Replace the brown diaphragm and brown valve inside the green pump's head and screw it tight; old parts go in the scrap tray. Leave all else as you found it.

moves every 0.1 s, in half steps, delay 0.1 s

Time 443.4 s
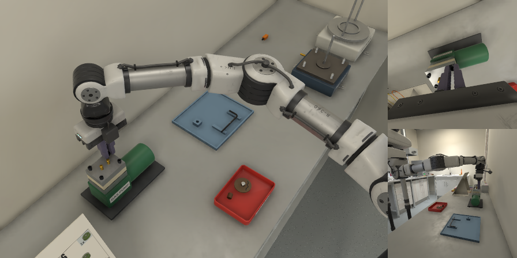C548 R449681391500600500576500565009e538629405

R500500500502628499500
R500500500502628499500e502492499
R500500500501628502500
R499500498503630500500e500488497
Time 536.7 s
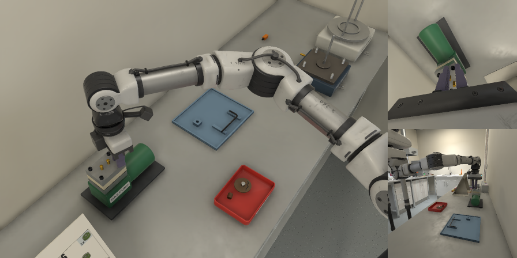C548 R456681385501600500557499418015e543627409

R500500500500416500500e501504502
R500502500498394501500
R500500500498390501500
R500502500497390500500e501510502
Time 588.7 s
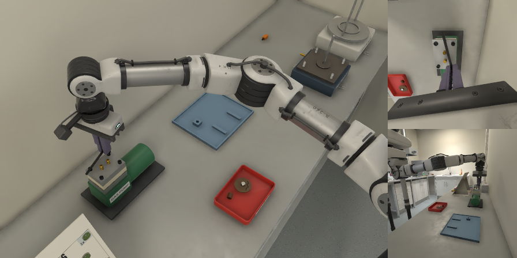C548 R448675390500600500409500542004e537629403

R496500501500550500500
R496500501500568500500
R496500501498568501500e499496498
R497500503498544501500
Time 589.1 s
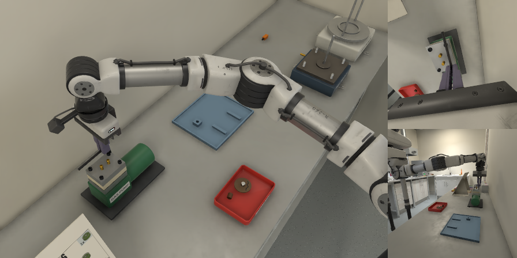C548 R447675390500600500429500570004e536629402

R498498501500518500500
hold
R499500498500500500500
hold
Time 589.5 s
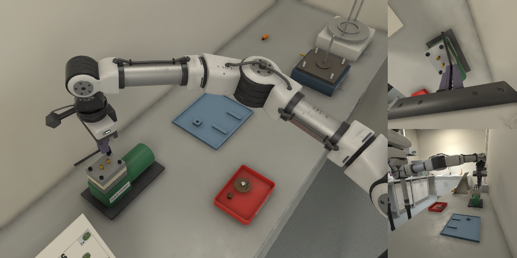C548 R447675390500600500439500579004e536628402

R498500501498514501500
R497500503500538500500
R497500503500558500500
R498500504500570500500
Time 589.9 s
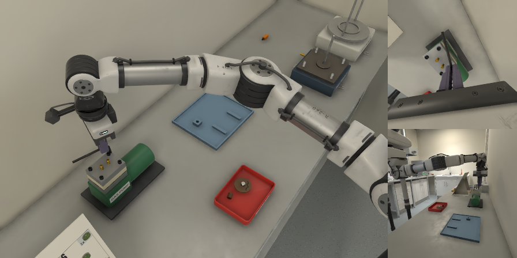C548 R447675391500600500453500588004e536629402

R498500504500558500500e499496498
R498500501500532500500
hold
hold
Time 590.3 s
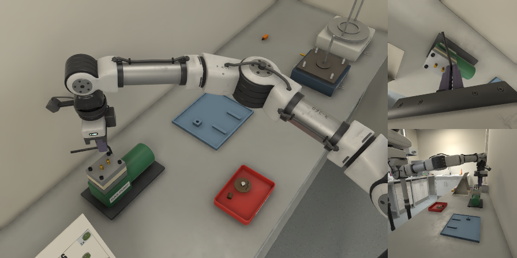C548 R447675391501600500484500599004e535628401

R498500501498524501500
R498500501501550502500
R498500504501568502500
R500500503500568500500e500494500
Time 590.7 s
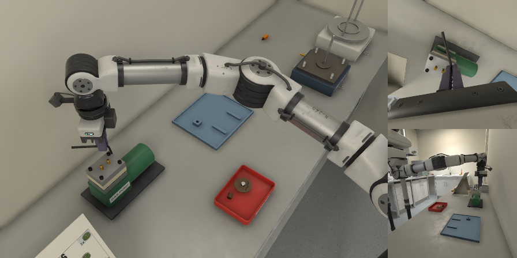C548 R447675392500600501506499600004e535628402

R498500501498546501500
hold
hold
hold
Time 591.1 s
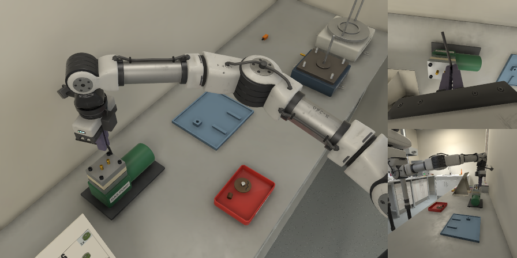C548 R447675392501600500532500595004e536628402

R497500500500524503500
R498500501500550503500
R500500503501568502500
R500500503500568500500e504498502
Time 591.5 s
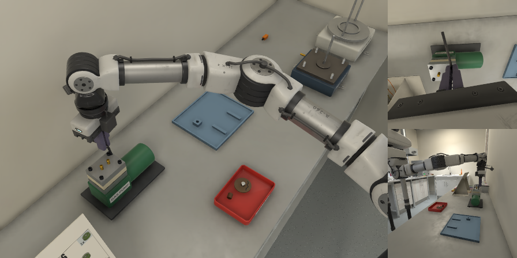C548 R447675393500600500551500586004e536628402

R500500503500546500500
hold
hold
R497502503500500503500
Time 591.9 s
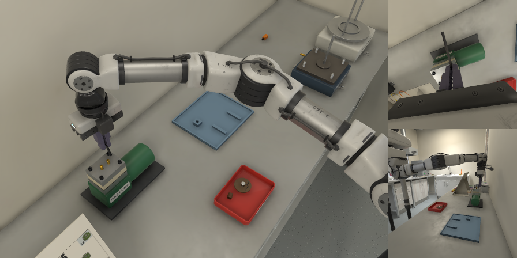C548 R447675393501600500572500569004e536627402

hold
hold
R500502503501524502500
R501500504503550500500
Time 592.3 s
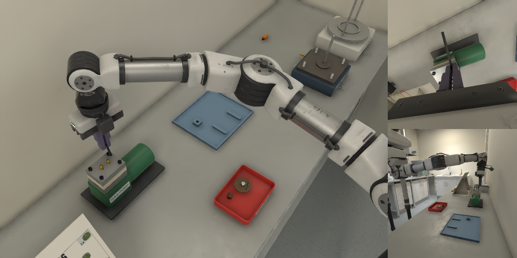C548 R447675393501600499573500568004e536628402

R501500504503568500500e504492502
R501502504501568502500
R500502503501546502500
R501500504501520502500
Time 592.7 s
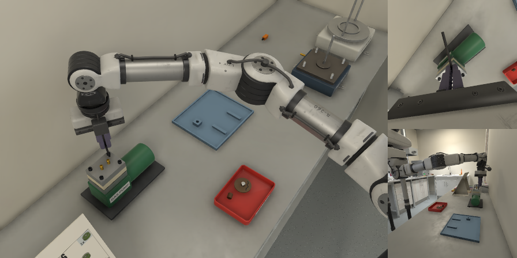C548 R448675393500600499595500531004e537627403

R500500503
hold
hold
R501500504500524500500
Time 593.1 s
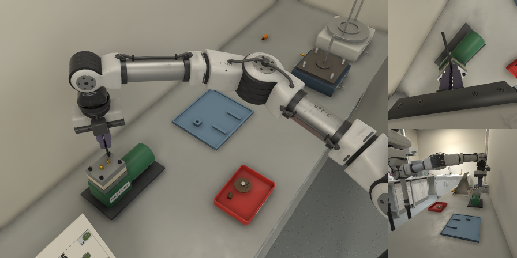C548 R448675393500600499596500527004e537627403

R504500505501550502500
R505500503503568500500e507492505
R505500503503568500500
R503500503503546500500
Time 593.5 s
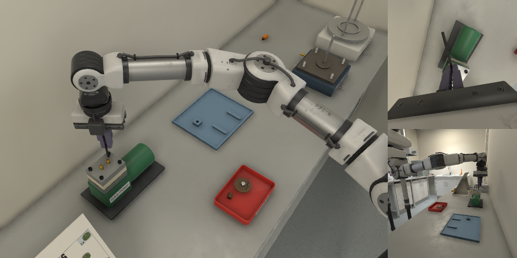C548 R449675394500600499600500493004e538627404

R500500503500520500500
hold
hold
hold
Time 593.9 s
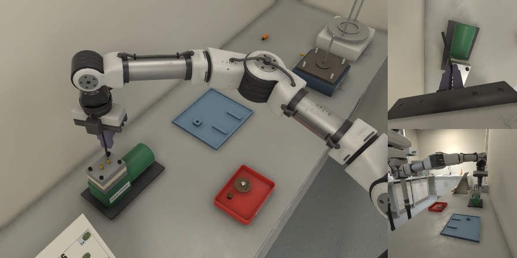C548 R449675394501600499598499478004e538626404

R501500502503524500500
R504500502503550500500
R504500502503568500500e505488503
R504500502503568500500
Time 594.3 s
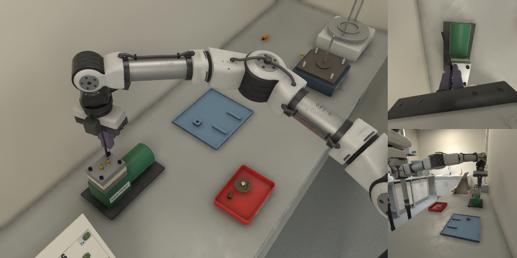C548 R450675393500600499591499458004e538626404

R503500500503546500500
hold
hold
R501500502500500500500
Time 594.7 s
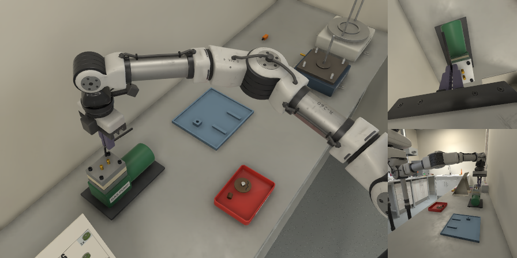C548 R450675393500600500576500435004e539625405

hold
R501500502500512500500
R503500500500532500500
R503500497502552499500
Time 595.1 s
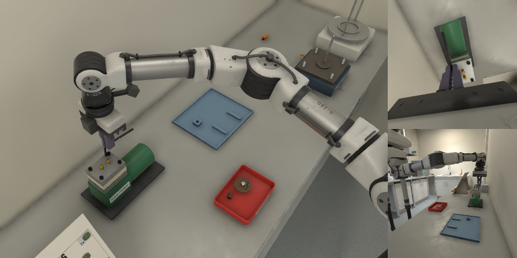C548 R450675393500600500573500431004e539625405

R505500496502564499500
R503500497502556499500e502490499
R502500499500530500500
R501500502500510500500
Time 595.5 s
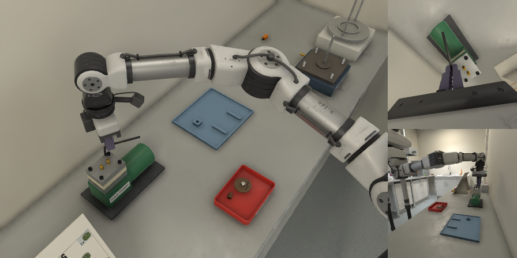C548 R451675393500600500542500409004e540624405

R500500500
hold
hold
hold
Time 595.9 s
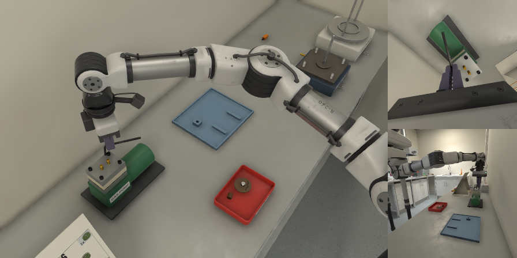C548 R451675393500600500540500408004e540624405

R500494500
R500488500
R500480500
R500476500
R500476500
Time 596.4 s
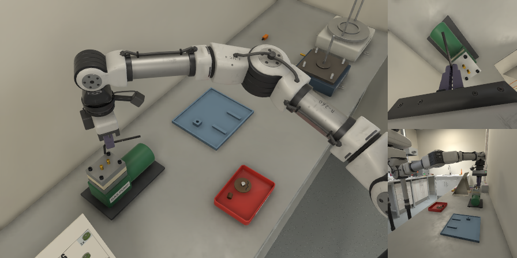C548 R451673393500600500540500408004e540623405

R500480500
R500488500
hold
hold
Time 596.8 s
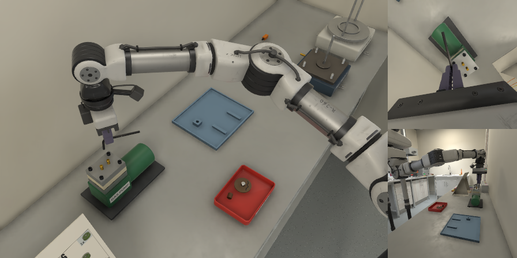C548 R451669393500600500540500408004e540621404

hold
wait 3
R504504492500452500500
R506508482500404500500e501508504
R509506473500378500500e504504505
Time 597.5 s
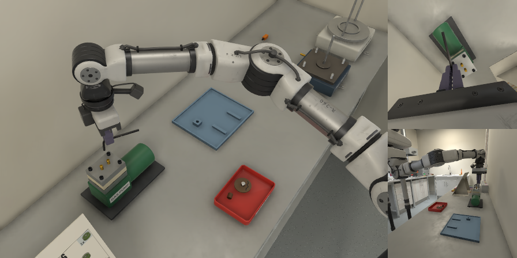C548 R451669392500600500558500419004e540622404

R511502466499376498500e503504503
R513498462497376500500e501508504
R511500460497376500500e500508503
R513500462497376500500e503506503
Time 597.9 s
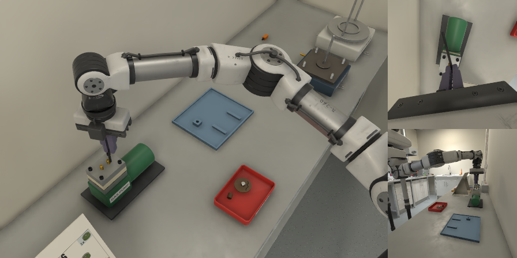C548 R453670385500600500600500491004e540623405

R513500462499378498500e500504500
R512508464500386500500e498508501
R509514470500402500500
R505512481498440501500
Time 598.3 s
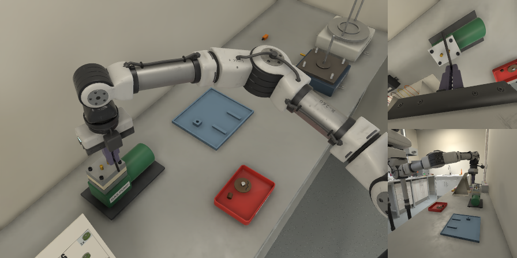C548 R456671378500600500575500566004e540624406

R502506490497476500500
R500500500
hold
hold
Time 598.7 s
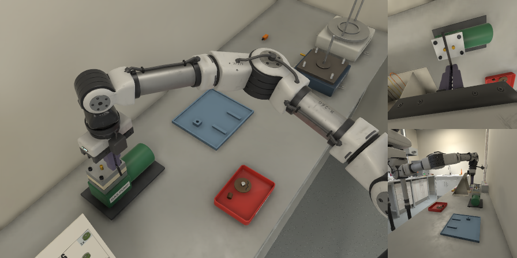C548 R456672376500600499562501579004e540626406

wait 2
R500530500
R499556498
R500562500
R500542500e501516504
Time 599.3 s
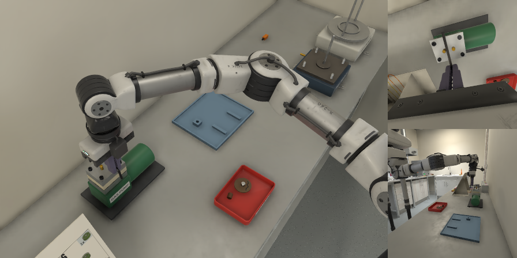C548 R456677376500600499562500579004e540629407

R500522500501500502500
hold
hold
R500504500499500498510
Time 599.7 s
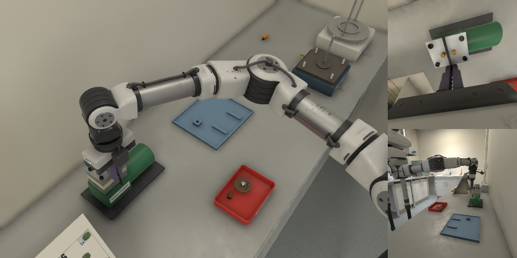C548 R456682376499600500562500579004e541631407

hold
hold
hold
hold
